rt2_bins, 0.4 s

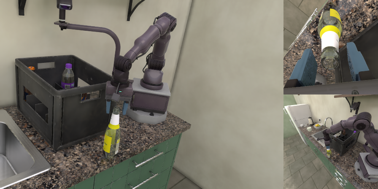R 422 -160 219, 0 0 -100, 14 -99 0, 51. Camera 1247 -134 651, -92 7 -39, 0 99 17

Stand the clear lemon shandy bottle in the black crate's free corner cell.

0 128 128 125 128 128 128 117
